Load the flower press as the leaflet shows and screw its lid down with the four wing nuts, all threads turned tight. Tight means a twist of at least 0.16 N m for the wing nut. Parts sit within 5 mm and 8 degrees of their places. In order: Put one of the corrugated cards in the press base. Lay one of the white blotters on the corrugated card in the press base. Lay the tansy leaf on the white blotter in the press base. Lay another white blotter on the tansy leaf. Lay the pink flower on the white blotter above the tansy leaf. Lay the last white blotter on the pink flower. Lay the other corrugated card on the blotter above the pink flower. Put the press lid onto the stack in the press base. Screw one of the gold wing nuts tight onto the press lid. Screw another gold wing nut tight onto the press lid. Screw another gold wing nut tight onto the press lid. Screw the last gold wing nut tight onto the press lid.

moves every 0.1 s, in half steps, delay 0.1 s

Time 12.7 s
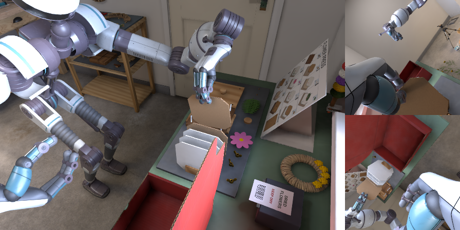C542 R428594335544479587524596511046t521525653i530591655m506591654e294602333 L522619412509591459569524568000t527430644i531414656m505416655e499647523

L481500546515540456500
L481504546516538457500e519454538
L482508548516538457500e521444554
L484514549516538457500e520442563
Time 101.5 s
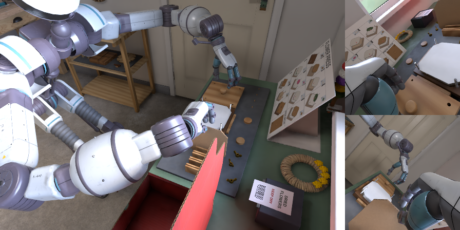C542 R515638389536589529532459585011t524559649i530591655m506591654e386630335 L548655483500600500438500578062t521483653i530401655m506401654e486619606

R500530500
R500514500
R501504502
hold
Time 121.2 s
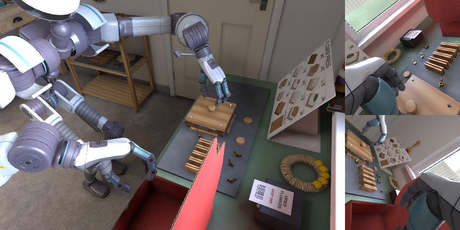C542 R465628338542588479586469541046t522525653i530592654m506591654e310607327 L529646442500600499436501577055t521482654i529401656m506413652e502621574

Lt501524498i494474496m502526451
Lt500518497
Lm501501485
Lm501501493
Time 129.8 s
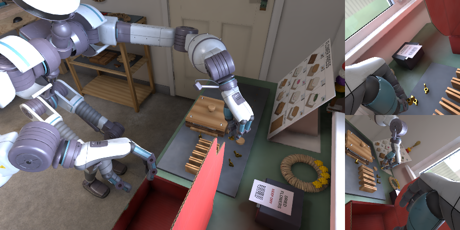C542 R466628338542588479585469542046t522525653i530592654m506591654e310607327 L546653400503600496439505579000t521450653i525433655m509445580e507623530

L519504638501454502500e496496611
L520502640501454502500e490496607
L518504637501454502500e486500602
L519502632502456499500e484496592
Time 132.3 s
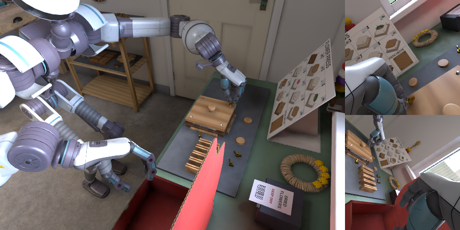C542 R465628338542588479585469542046t522525653i530592654m506591654e310607327 L553657451505600497413506549000t521450653i525433655m509444579e500625576

L503502497498538501500
L502502495500526500500
hold
hold
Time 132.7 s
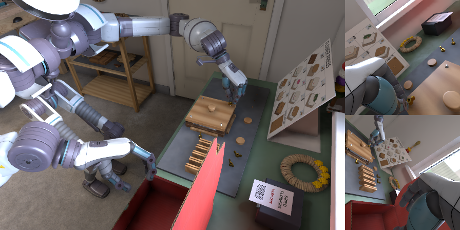C542 R465628338542588479586469542046t522525653i530592654m506591654e310607327 L554657451504600496426506567000t521450653i525433655m509444579e499624579

hold
L499500498t502492497i501508497
L497500499501500502500t500501500i500501500
L489498500504500505500i500499500
L478496500507500508500t500501500
L466496496507500506500i500500499
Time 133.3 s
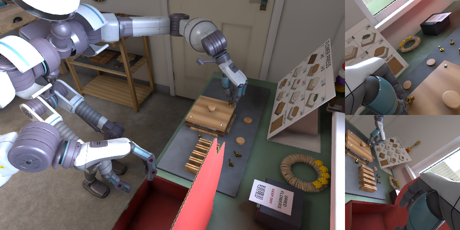C542 R466628338542588479586469541046t522525653i530592654m506591654e310607327 L553657451503600496426505567000t521451653i524431656m509444579e499623579

L460498490t500502500
L458502491503498501500t501505500i501503498m500500501
L463508497t500509500i500499498m500499504
L467506504501496502500t500511500i500497497m500501508
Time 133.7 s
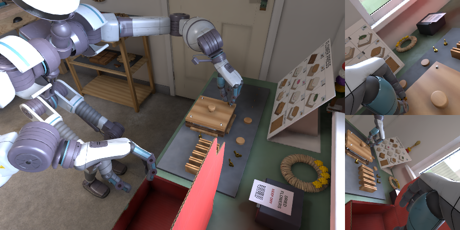C542 R465628338542588479586469541046t522525653i530592654m506591654e310607327 L547656450501600499425501566000t521453653i523422656m509444579e500623578

L475502512t500512500i499491497m500502510
L482500520500496500500t500512500i498488498m500501506e494494517
L488500524500496500500t500510500i498487499e493490522
L500500528501494502500i498490499m500500503
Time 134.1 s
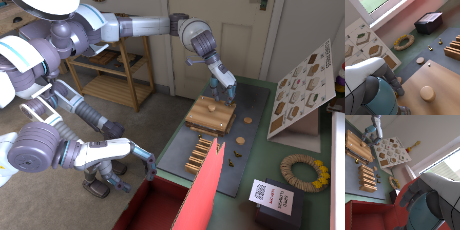C542 R465628338542588479586469541046t522525653i530592654m506591654e310607327 L541657451501600499424501565016t521467653i523414653m509446589e499623580

L509500529i499493500m500501504
L518498525500496500500
L524498523500494500500t501501500i499497501
L530500516i498498502
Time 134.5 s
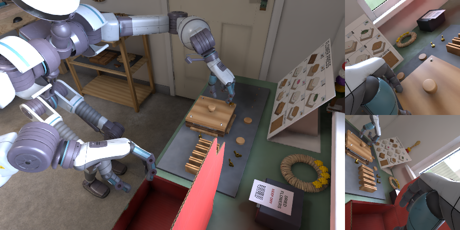C542 R465628338542588479585469541046t522525653i530592654m506591654e310607327 L541657456500600499422500563026t521473653i523406653m509446592e497622584

L532500511502494499500i497500502
L531502503502494499500
L529504493500494500500i498497501
L521504481500494500500
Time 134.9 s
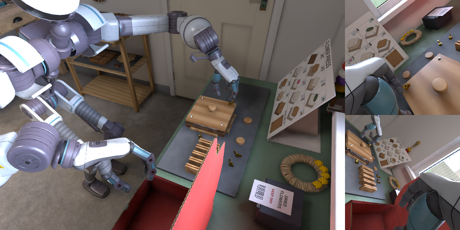C542 R465627338542588479585469542046t522525653i530592654m506591654e311607327 L546657458500600500421500561025t521473653i522409655m509446592e497622585

L513502473500494500500i499498500
L501500470
L495500470500496500500i499500500
L487500471500496500500
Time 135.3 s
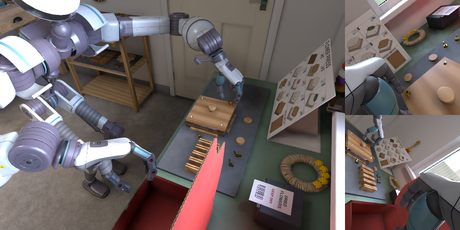C542 R466628338542588479586469541046t522525653i530592654m506591654e311607327 L549657454500600500418500558026t521473653i522408655m509446592e499623580

L479498474499496498500i499501500e507496480
L473498480499496498500
L470498488500496500500i499503499
L471500496
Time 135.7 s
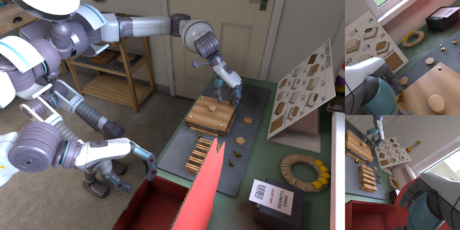C542 R466628338542588479586469541046t522525653i530592654m506591654e311607327 L546657449500600499416501555027t521473653i521406655m509446592e501623576

L474500506500498500500i500505499
L480500514500496500500
L484500521500496500500i500505499
L493500526500496500500i500505500
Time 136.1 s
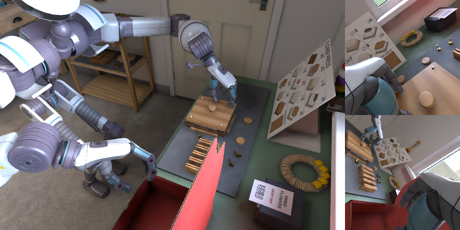C542 R466628337542588479586469541046t522525653i530592654m506591654e310607327 L541657450500600499415501553026t521473653i522407655m509446592e500623577

L501500530500496500500i500506500
L511500528501496502500
L518500525501496502500
L524502519500494500500
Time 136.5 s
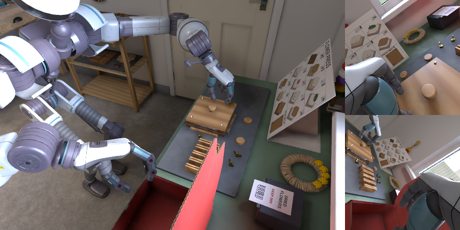C542 R465628338542588479585469541046t522525653i530592654m506591654e310607327 L541657455500600499414501551024t521473653i522412655m509446592e499623581

L528502513502494499500i499499500
L529502504502494499500i499497500e503492497
L528502494i499495500
L522502485500496500500i498494500
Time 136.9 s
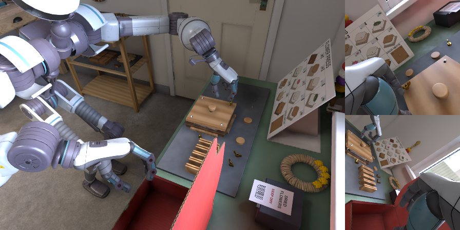C542 R465628338542588479586469542046t522525653i530592654m506591654e310607327 L545657458500600500412501548022t521473653i523416654m509446592e498623582

L517502476500496500500i498493500
L509502473500494500500i498493500
L502500471i498494500
L497500480500498500500i498496500
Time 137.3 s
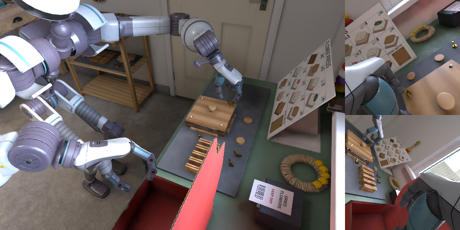C542 R466628338542588479586469542046t522525653i530592654m506591654e311607327 L549657454500600500411500545025t522473653i522411654m509446592e500623577

L498498490
hold
Li499500501
hold
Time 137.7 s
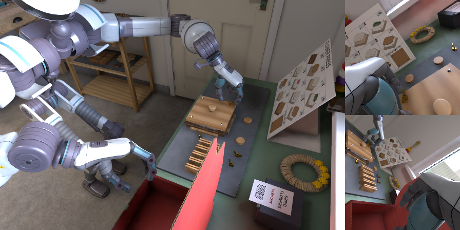C542 R465628338542588479586469542046t522525653i530592654m506591654e311607327 L549657452500600500410500544027t522473653i521406654m509446592e501623575

L495500493i499502500
L487500483i500503500
L479502478500498500500i500504499
L473500480
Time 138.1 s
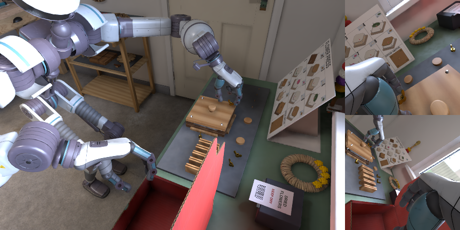C542 R466628338542588479586469541046t522525653i530592654m506591654e310607327 L547657450500600499410500544027t521473653i521407655m509446592e501623574

L470500490500498500500i500504499
L471500498500498500500
L476500509i500504500
L479500517500498500500i500505500e496492517
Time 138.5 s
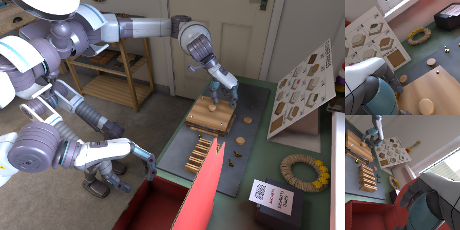C542 R465628338542588479586469541046t522525653i530592654m506591654e310607327 L542657448500600499410501543026t521473653i522408655m509446592e502624572

L486500525
L494500528500498500500
L505502530501498502500i500504499
L513500529501496502500
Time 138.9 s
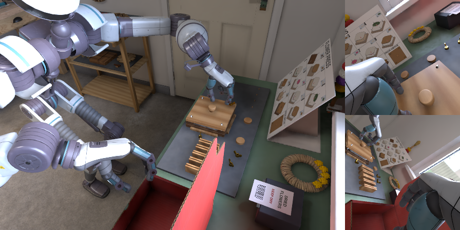C542 R465628338542588479586469541046t522525653i530592654m506591654e310607327 L539657452501600499409501542025t522473653i522411655m509446592e500623576

L521500526
L526500518
L530502510500496500500i499498500
L530502501i499496501
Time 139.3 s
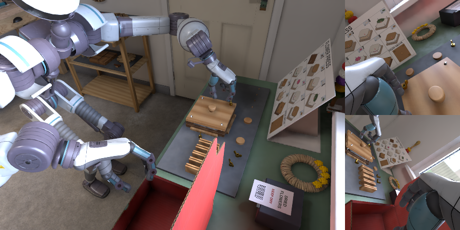C542 R465628338542588479585469541046t522525653i530592654m506591654e310607327 L543657457500600499409500541023t521473653i523415654m509446592e499623580

L527502492i498494501
L521502481500498500500i498493501
L513502473i498494501
L505502468500496500500i498494500
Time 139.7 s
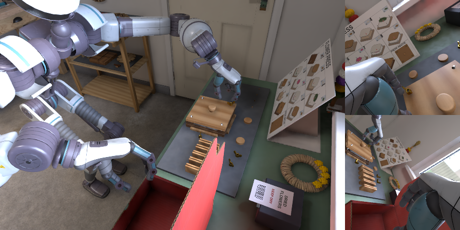C542 R466628338542588479586469542046t522525653i530592654m506591654e311607327 L548657455500600499408500539024t522473653i522412655m509446592e500623578

L497500469e510496470
L486500469i499497500
L480498476501498497500
L473500480i499501500
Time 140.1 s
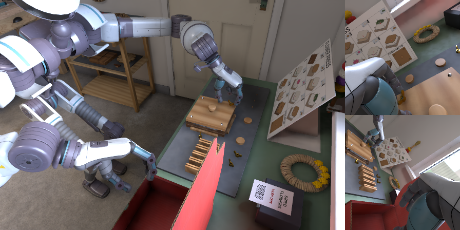C542 R466628338542588479586469541046t522525653i530592654m506591654e311607327 L547657449500600499407500537027t522473653i521406655m509446592e502623572

L470500488500498500500i500503500
L471502498i500504499
L476502509i500505499
L479502519500498500500i500506499
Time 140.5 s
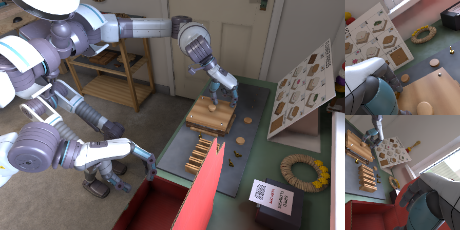C542 R465628337542588479586469541046t522525653i530592654m506591654e310607327 L542658447501600499406501535028t522473653i521405655m509446592e502624570

L486500525i500506499
L494500528501498502500i500507499
L503500529501498502500
L513500529i500505500e494490524
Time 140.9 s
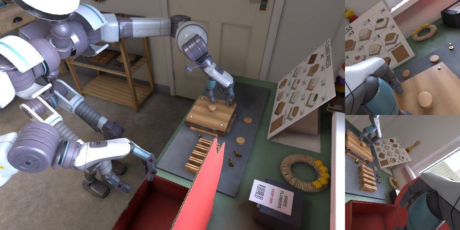C542 R465628337542588479586469541046t522525653i530592654m506591654e310607327 L539658452500600499406500534025t521473653i522410654m509446592e501624574

L521500526500496500500
L527500520i499500501
L530502510500496500500i499497501
L530502501i499495501
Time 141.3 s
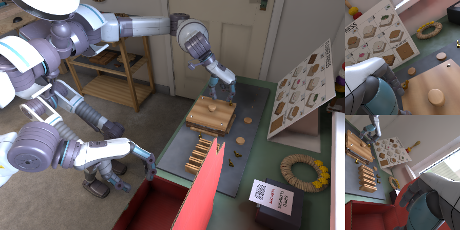C542 R465628338542588479585469541046t522525653i530592654m506591654e310607327 L543658456500600499406501533022t521473653i523416654m509446592e500623578

L526502490i498494500
L521502481500498500500i498493500
L514502475500496500500i498493500
L506500470i498494500
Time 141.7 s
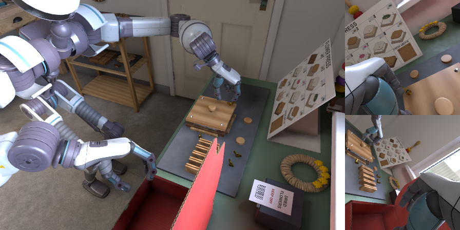C542 R465628338542588479586469542046t522525653i530592654m506591654e311607327 L548658454500600499405500531024t522473653i522412654m509446592e501623576

L500500472i499495500
Li499497500
hold
Li499501500
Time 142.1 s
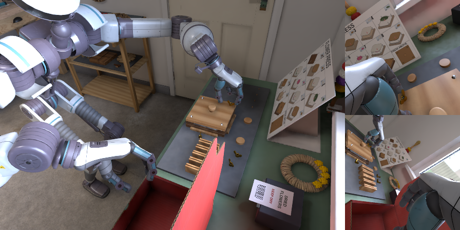C542 R466628338542588479586469541046t522525653i530592654m506591654e311607327 L548658450500600499405500530027t522473653i521406655m509446592e502624571

L500500500500500500500
Lt500498500i500499500
L499502498499508498500t500495500i500499500
L500502500499516496500t500491500i500500499
L503502501499520496500t500489500i500501500
L504502500499520496500t500490500i500501500e495494519
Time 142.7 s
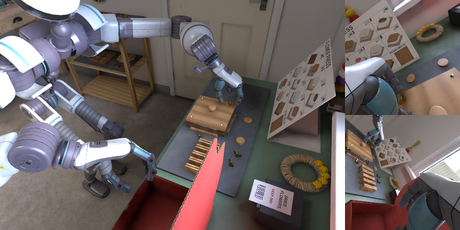C542 R465628338542588479586469541046t522525653i530592654m506591654e310607327 L548658450501600499406502535023t522469653i521405655m509446592e502624572

L504502499499520496500t500499500
L504502499499520496500t500501499i501505500m500500499
L504502499497520497500t501493497i502513498m500500496
L506500500497520497500t501486496i502519497
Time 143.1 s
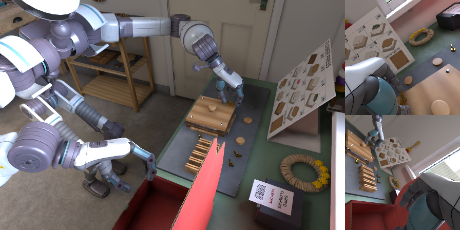C542 R465628338542588479586469541046t522525653i530592654m506591654e310607327 L549658450504600498412504548017t522463653i521405655m509446592e501623575

L504500500497520497500i502517497m500500496
L504500500497520499500m500500496
L502500499497520499500t500493498i501509498m500500496
L504500499497520497500i501507499m500500496
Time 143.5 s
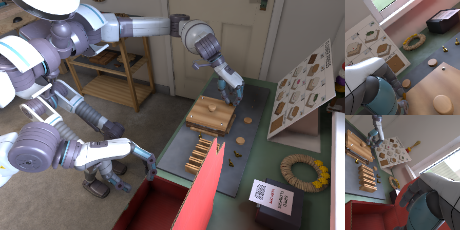C542 R466628338542588479586469541046t522525653i530592654m506591654e310607327 L550659450506600496420507559000t523451650i523420653m509446587e499624578

L504500499497524497500t500499500i500501500m500500496
L502500499497528499500t499503502i499497501m500500496
L502500499500530500500i499496501m500499497
L503502501500532500500m500499500e497492510
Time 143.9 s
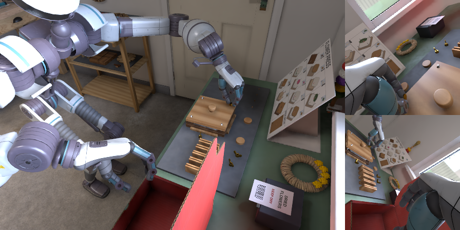C542 R465628338542588479585469542046t522525653i530592654m506591654e310607327 L551658449506600494431509572000t523451650i524421653m509446582e498624581

L503502501500532500500t499500500i500501500m500499502
L503502501498532501500t499500500i500501500m500500503
L503504501499532503500m500500503
L502502499501532502500t499499500i500502500
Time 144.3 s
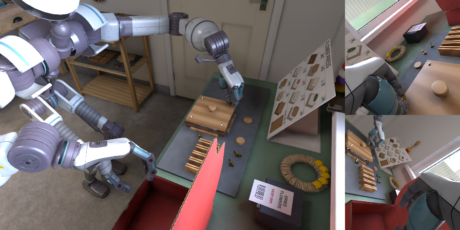C542 R465628338542588479586469541046t522525653i530592654m506591654e310607327 L551658449505600493448509585000t523452651i523418654m509445583e498623582

L500502500500530500500t499498500i500504500
L500502500500530500500t499497499i501505499
L500502500500532500500t499495499i501507499m500500499
L502502499501532502500t498494498i501509498
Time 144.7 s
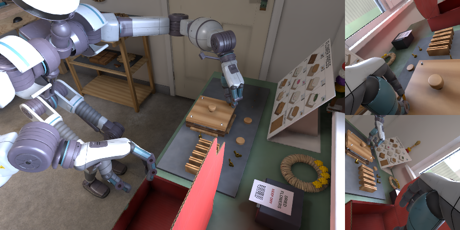C542 R465628338542588479586469541046t522525653i530592654m506591654e310607327 L551658449503600492468509594001t524453652i523417655m509445585e498624581

L502502499501532502500t498493498e505502485
L502504499500532500500t497492497i501510497m500500498
L500502500500532500500t497491497i502511497
L500504500500532500500t496490497i502512497m500500498
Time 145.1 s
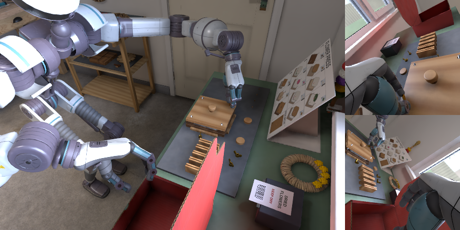C542 R465628338542588479586469541046t522525653i530592654m506591654e310607327 L551658449502600491489509599001t526453652i523418654m509445583e499625578

L500502500501532502500t496489497i502513497m500500498
L499502498501530502500t495488496i502514496
L499504498501522502500
L504504500502510499500t497490497i502513497m500499498
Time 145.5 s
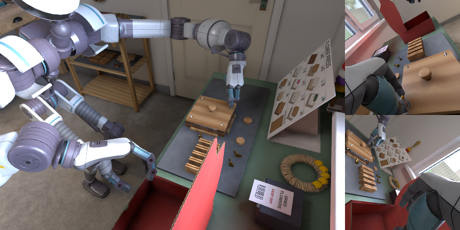C542 R465628338542588479586469541046t522525653i530592654m506591654e310607327 L551658449499600491510509599000t526449651i523420654m509445581e501627573

Lt498490496
hold
L505506502t498490496
L502502499500500500500
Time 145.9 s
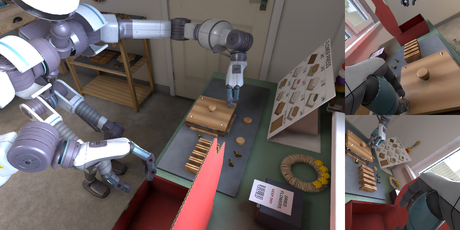C542 R465628338542588479586469541046t522525653i530592654m506591654e310607327 L550658449499600491515509598000t526450652i523421654m509444579e501627572

hold
hold
L503502501t498488496i502512497
L500500500500500500500
hold
hold
Lt499486495
hold
L500500500
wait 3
L505504502500490500500t500492497i501507498
